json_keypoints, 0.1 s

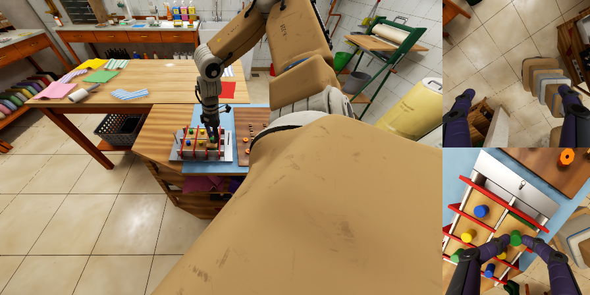R 310 -430 98, 0 1 -100, -86 51 1, 14, tips 0 -16 145, 0 14 146. L 331 336 340, 0 0 -100, 0 -100 0, 126, tips 0 75 146, 0 -74 147. Base. Head -60 50. Camera 55 -67 566, 32 -55 -77, -87 -50 0
{"right": {"points": [310.3, -432.0, 218.1, 324.2, -439.1, 97.9, 295.4, -421.9, 98.3], "thumb": [0.0, -16.0, 145.2], "index": [0.0, 14.1, 146.3]}, "left": {"points": [330.8, 335.8, 459.7, 330.6, 262.7, 339.7, 330.5, 408.8, 339.7], "thumb": [0.0, 74.6, 146.0], "index": [0.0, -74.1, 146.5]}, "base": [0.0, 0.0, 0.000], "head": [-1.045, 0.874]}

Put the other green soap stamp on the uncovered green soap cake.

{"right": {"points": [308.8, -432.0, 214.5, 315.9, -435.9, 94.4, 298.6, -425.9, 94.7], "thumb": [0.0, -0.4, 138.1], "index": [0.0, -11.2, 133.8]}, "left": {"points": [330.6, 335.6, 459.8, 330.4, 262.5, 339.8, 330.3, 408.6, 339.8]}}
